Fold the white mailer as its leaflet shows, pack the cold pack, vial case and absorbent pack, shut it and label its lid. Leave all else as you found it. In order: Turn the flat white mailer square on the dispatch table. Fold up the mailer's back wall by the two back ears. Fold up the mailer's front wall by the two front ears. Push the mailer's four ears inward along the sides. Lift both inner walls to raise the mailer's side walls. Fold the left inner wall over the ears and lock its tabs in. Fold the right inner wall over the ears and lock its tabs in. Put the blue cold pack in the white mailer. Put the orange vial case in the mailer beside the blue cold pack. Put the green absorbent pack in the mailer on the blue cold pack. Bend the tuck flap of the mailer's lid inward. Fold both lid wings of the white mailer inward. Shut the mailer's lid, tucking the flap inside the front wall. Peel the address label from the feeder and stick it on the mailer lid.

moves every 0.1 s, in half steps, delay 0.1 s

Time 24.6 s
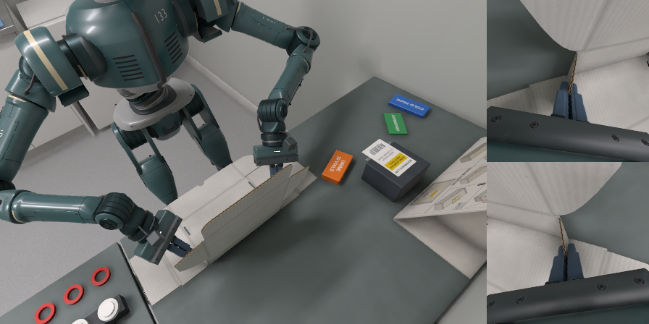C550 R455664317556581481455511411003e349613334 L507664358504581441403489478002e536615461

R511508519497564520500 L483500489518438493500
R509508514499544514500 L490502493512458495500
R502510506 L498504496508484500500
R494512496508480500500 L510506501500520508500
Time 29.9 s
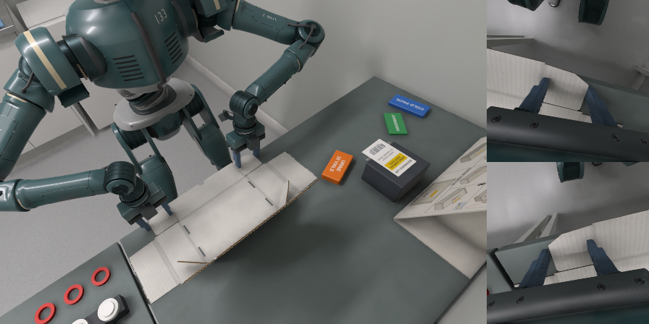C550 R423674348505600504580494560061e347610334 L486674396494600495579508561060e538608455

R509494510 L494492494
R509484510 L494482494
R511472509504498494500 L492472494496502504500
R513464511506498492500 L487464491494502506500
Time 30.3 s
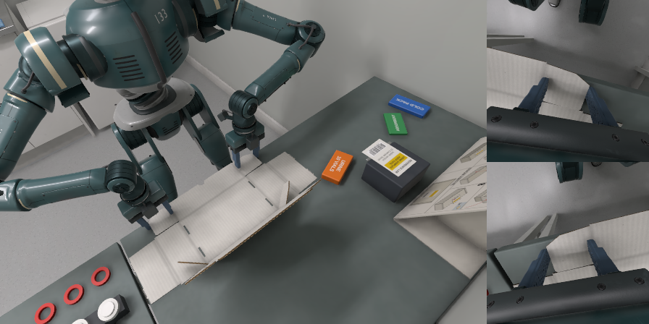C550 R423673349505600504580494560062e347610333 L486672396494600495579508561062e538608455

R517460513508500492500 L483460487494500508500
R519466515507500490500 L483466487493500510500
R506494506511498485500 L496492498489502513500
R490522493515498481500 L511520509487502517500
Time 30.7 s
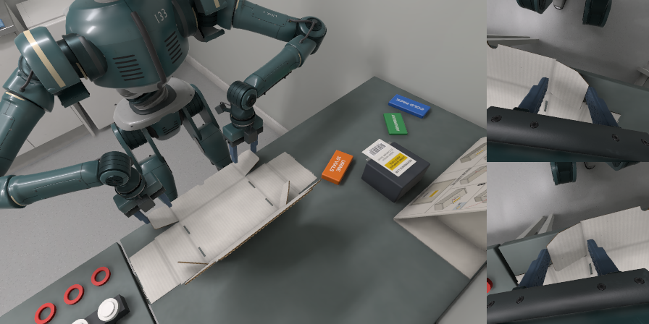C550 R425666350509599507579489560062e346607333 L484665395491599493579512561062e539605455

R483534487515500481500 L519534515485500519500
R483528489515500479500 L517530513483500521500
R502512502515500475500 L500512500479500521500
R521496515512502469492 L481494485475498519492
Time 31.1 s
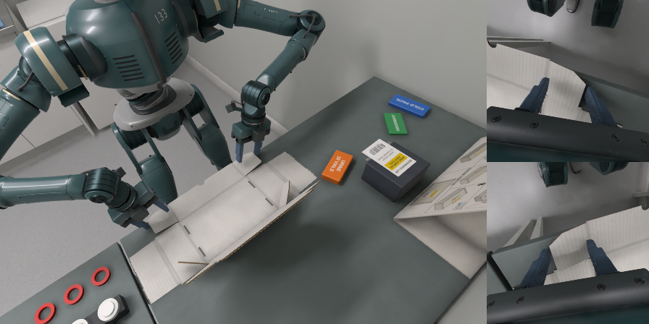C550 R422671348522596517576473558060e336604337 L487670397478596483576528558060e540606469

R525484517510504467500 L477484481473496520500
R521478519512506465480 L479478483469494520477
R525480523512506465500 L473478484469494518500
R517486511506508472482 L483486489475494513466
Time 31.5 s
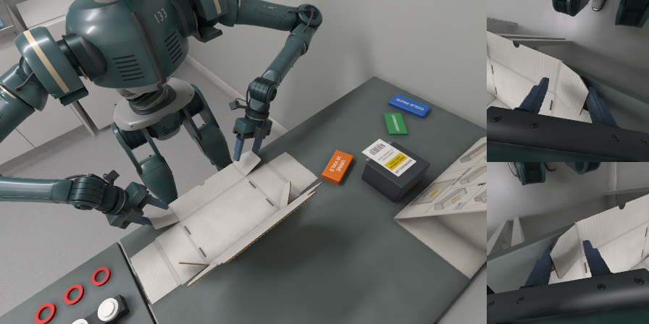C550 R426668350543587523570451553045e330601340 L484668395466587464569549553060e540606478

R513488509503506480500 L487488491480494509500
R508494508501504486469 L492494492486494505460
R502504496499504490500 L502504498492496502463
R493514486498504496500 L512512503496496500500
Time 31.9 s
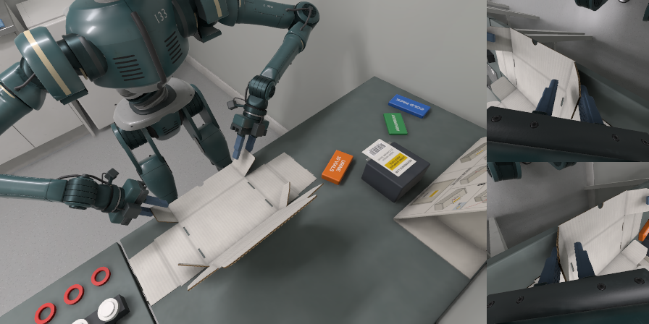C550 R428666352558578523563439548018e326598343 L481665392462578450563561548028e539607484

R493512488 L512512503498498498500
hold
hold
L506502504
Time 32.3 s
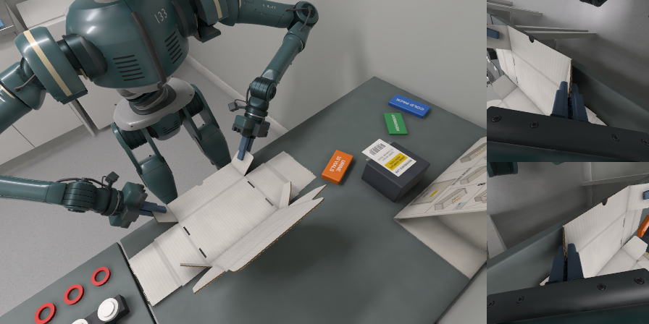C550 R428668351560577522562438547003e325598343 L482667392462576447562563547003e538607485

hold
hold
R500496494515500515500 L512500501517502509500
R506490492532500528500 L518494499535502520500
R509484489544498538500e556526465 L522490497548502529500
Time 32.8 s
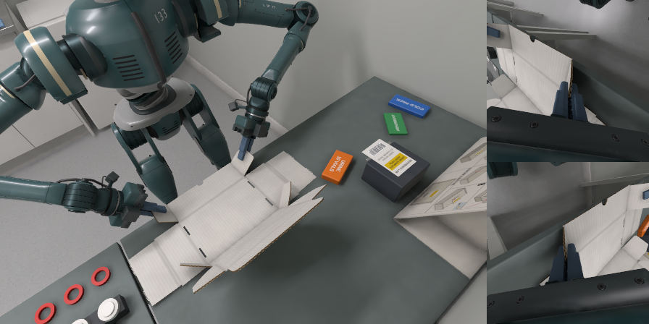C550 R428667351558577525564437544002e326599343 L483667392460577450559563550003e539606485

R512482491552498541500 L522488501554502537500
R514482495560502539500 L526490506553498545500
R514486497564508534500 L529494510547492549500
R510490499564516528500 L529498514543486550500
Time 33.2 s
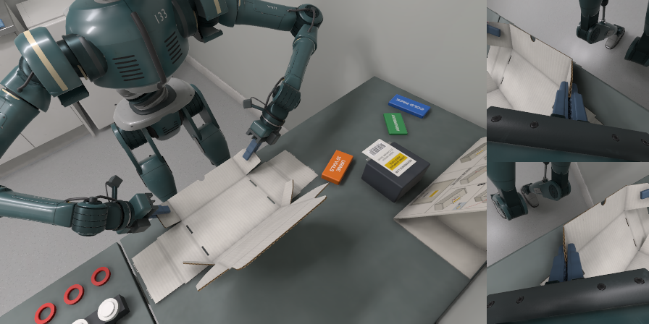C550 R432665350539575553580444521002e339606336 L487663391438575476540557572003e540606475

R508494500560524527500 L527502514541480548500
R506500496556534525500 L527506514537468544500
R504504494547546523500 L525510515534456538500e496502532
R500510492536554528500 L523512515536446526500
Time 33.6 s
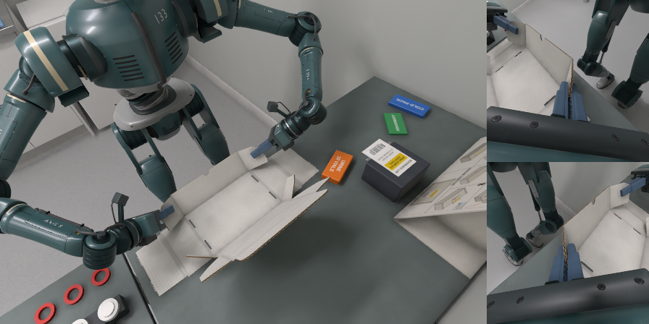C550 R435663350540553575588456484003e346612335 L491663393417552481507545589003e538610475

R496512492524558533500 L519514513539444514500
R490516493516558539500 L515512511542442506500
R488516495513558545500 L513510511544444501500
R488514495513554549500 L511508509548446501500
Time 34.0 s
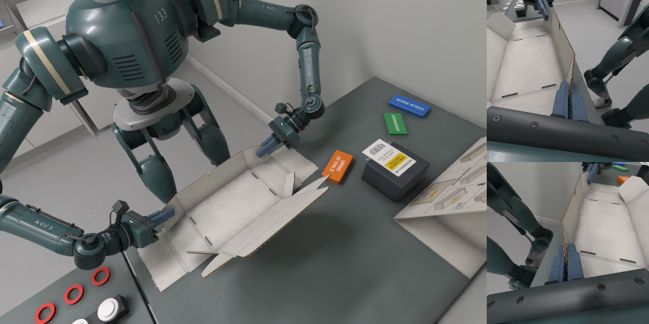C550 R435665349561546565578479442003e337610339 L494665394421546459465521591003e538608485

R488512497517548551500 L508506506550450505500
R492510496527542551500 L508502502553456515500
R494506496537538550500 L508500500555460523500
R498504494541534552500 L508500496558464525500
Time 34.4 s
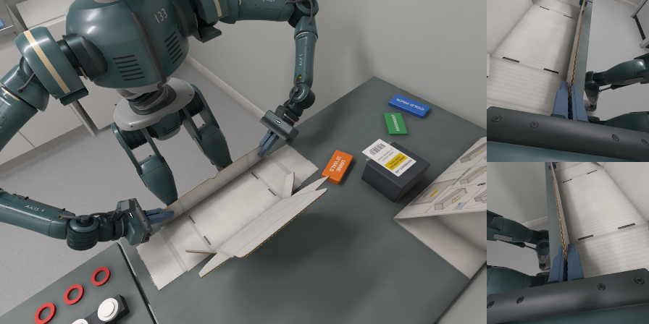C550 R434666349564558550554512417003e333604339 L495666395434557451434488574003e539602489

R500504492539532554500e527488478 L506500496560468525500
R502504492537530556500e535492476 L508500494562472524500e514484457
R504502492537526558500 L508502492563474522500
R505502490537522558500 L509502489565478522500
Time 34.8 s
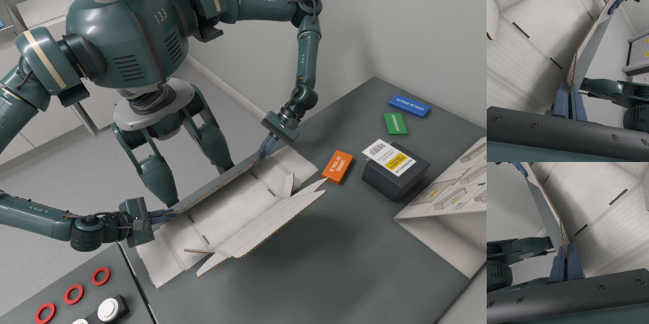C550 R435666348555564554522551417003e338603336 L496665394433563461426448544002e541600483

R507502490537516558500 L509504489565480522500
R506502492533512550500 L510504491557486519500
R504502494524508537500 L508504494543492512500
R498500498502500506500 L504504500508498498500
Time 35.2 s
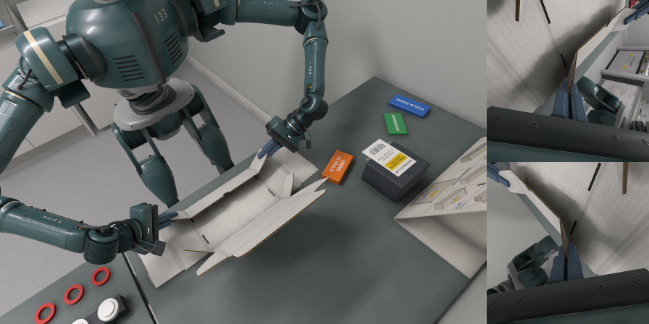C550 R438666346538566565487574434002e349605331 L497665391426564480434426506002e542599471

R490500505483492479500 L501506510477504487500
R486500509472484462500 L499504516457512480500
R484500507465480452500 L497502516444518475500
R486500505461476448500 L499502514438522474500
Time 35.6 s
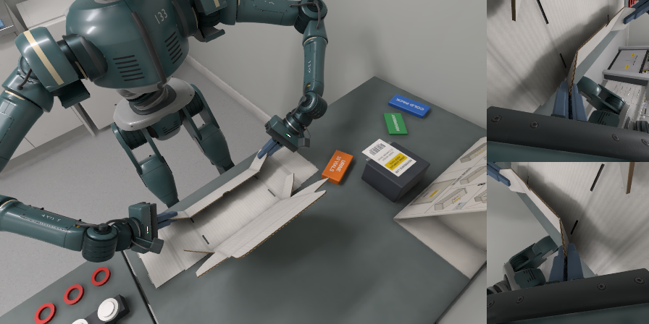C550 R437666346544566561497569427003e345604332 L496665392429565474430431517002e542599475

R486502505459474448500 L501504514440524473500
R488504503459470450500 L501504512442528473500
R490504503459466454500 L503502510446534473500e494500528
R492504500460462458500 L502502508450538471500
